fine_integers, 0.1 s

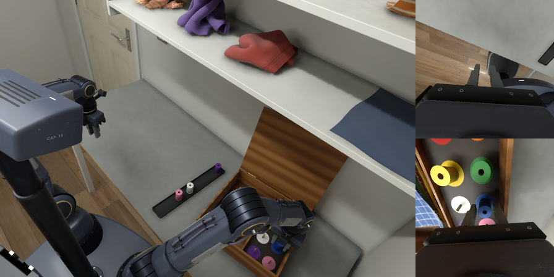R 415 -512 870, 0 0 -100, -13 -99 0, 38. L 361 317 1042, 0 0 -100, 0 -100 0, 23. Base. Camera -142 -393 1835, 65 28 -70, 48 -87 10
41514,-51173,87023,31322,-2097,-18,3803,36130,31681,104194,-31414,20,0,2290,0,0,0

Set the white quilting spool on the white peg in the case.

41555,-51158,87872,31307,-2097,5,3803,36126,31681,104195,-31424,20,0,2290,-1,9,4
